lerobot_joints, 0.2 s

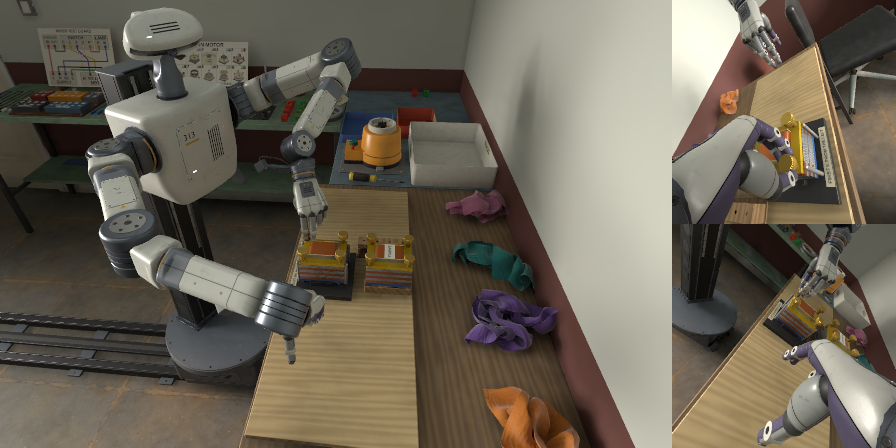R joints 91 34 -91 39 127 -101 -105, 628 -298 142, 0 1 -100, -41 91 1, 96, tips 15 -10 123, 24 103 125, 6 105 125, -10 40 66, -21 39 60. L joints 115 26 -119 122 62 -43 67, 463 -12 133, 2 0 -100, -72 69 -2, 17, tips 15 -31 124, 24 -62 126, 6 -62 125, -10 -42 57, -22 -41 52. Torso joints 614. Base. Camera 963 -698 807, -41 68 -61, 86 50 -2
{"right_j1.pos": 90.6, "right_j2.pos": 33.8, "right_j3.pos": -91.3, "right_j4.pos": 39.1, "right_j5.pos": 126.9, "right_j6.pos": -101.0, "right_j7.pos": -105.3, "right_grip.pos": 100, "right_thumb_x.pos": 14.7, "right_thumb_y.pos": -10.4, "right_thumb_z.pos": 123.2, "right_index_x.pos": 23.7, "right_index_y.pos": 102.8, "right_index_z.pos": 125.3, "right_middle_x.pos": 6.3, "right_middle_y.pos": 104.7, "right_middle_z.pos": 125.3, "right_ring_x.pos": -9.7, "right_ring_y.pos": 40.3, "right_ring_z.pos": 65.9, "right_little_x.pos": -21.4, "right_little_y.pos": 38.8, "right_little_z.pos": 59.6, "left_j1.pos": 115.4, "left_j2.pos": 26.3, "left_j3.pos": -118.6, "left_j4.pos": 121.6, "left_j5.pos": 62.5, "left_j6.pos": -42.7, "left_j7.pos": 67.4, "left_grip.pos": 18, "left_thumb_x.pos": 15.3, "left_thumb_y.pos": -30.6, "left_thumb_z.pos": 124.1, "left_index_x.pos": 23.5, "left_index_y.pos": -62.4, "left_index_z.pos": 125.7, "left_middle_x.pos": 5.9, "left_middle_y.pos": -62.5, "left_middle_z.pos": 125.0, "left_ring_x.pos": -9.7, "left_ring_y.pos": -41.5, "left_ring_z.pos": 57.4, "left_little_x.pos": -21.6, "left_little_y.pos": -40.9, "left_little_z.pos": 52.3, "t1.pos": 614.3, "forward.pos": 0.0, "left.pos": 0.0, "turn_left.pos": 0.0}

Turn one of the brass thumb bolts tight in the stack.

{"right_j1.pos": 90.7, "right_j2.pos": 33.9, "right_j3.pos": -91.3, "right_j4.pos": 39.2, "right_j5.pos": 126.9, "right_j6.pos": -101.0, "right_j7.pos": -105.2, "right_grip.pos": 100, "right_thumb_x.pos": 14.8, "right_thumb_y.pos": -10.4, "right_thumb_z.pos": 123.2, "right_index_x.pos": 23.7, "right_index_y.pos": 104.4, "right_index_z.pos": 125.3, "right_middle_x.pos": 6.2, "right_middle_y.pos": 104.4, "right_middle_z.pos": 125.3, "right_ring_x.pos": -9.7, "right_ring_y.pos": 40.4, "right_ring_z.pos": 65.7, "right_little_x.pos": -21.2, "right_little_y.pos": 38.7, "right_little_z.pos": 59.6, "left_j1.pos": 118.0, "left_j2.pos": 26.9, "left_j3.pos": -122.9, "left_j4.pos": 118.4, "left_j5.pos": 75.6, "left_j6.pos": -29.8, "left_j7.pos": 43.0, "left_grip.pos": 2, "left_thumb_x.pos": 18.1, "left_thumb_y.pos": -60.3, "left_thumb_z.pos": 111.6, "left_index_x.pos": 20.7, "left_index_y.pos": -44.5, "left_index_z.pos": 118.9, "left_middle_x.pos": 5.5, "left_middle_y.pos": -47.4, "left_middle_z.pos": 117.9, "left_ring_x.pos": -9.8, "left_ring_y.pos": -41.7, "left_ring_z.pos": 57.1, "left_little_x.pos": -21.4, "left_little_y.pos": -41.1, "left_little_z.pos": 51.6, "t1.pos": 614.0, "forward.pos": -0.1, "left.pos": 0.0, "turn_left.pos": 0.0}
